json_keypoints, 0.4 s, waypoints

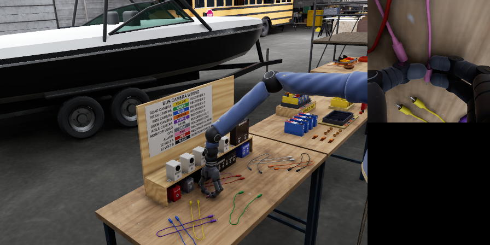R 845 -346 6, 2 15 -99, -93 38 3, 4, tips 0 -15 158, 15 10 159, -15 13 160. Base. Camera 553 1134 1012, 26 -90 -35, -97 -26 -5
{"arm": {"points": [842.6, -363.8, 124.6, 856.5, -350.4, 5.6, 834.4, -341.4, 6.4], "thumb": [0.0, -14.9, 158.1], "index": [15.2, 10.0, 159.3], "middle": [-15.2, 13.1, 160.4]}, "base": [0.0, 0.0, 0.000]}

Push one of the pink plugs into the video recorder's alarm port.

{"arm": {"points": [836.5, -360.2, 144.6, 848.6, -346.1, 25.6, 830.1, -338.6, 26.3], "thumb": [0.0, -3.7, 152.2], "index": [15.2, 3.3, 155.4], "middle": [-15.2, 2.2, 154.6]}, "base": [-0.2, -0.2, 0.001]}
